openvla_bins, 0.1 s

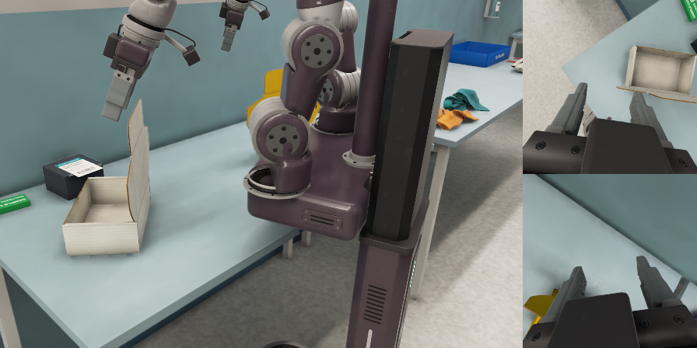R -110 -431 1482, -31 65 70, 2 -73 69, 71. L -252 -118 799, -43 84 35, -8 -42 91, 60. Base. Camera 601, 3 -91 -42

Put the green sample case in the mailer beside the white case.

128 128 128 128 128 128 192 128 128 128 128 128 128 163 131 133 133
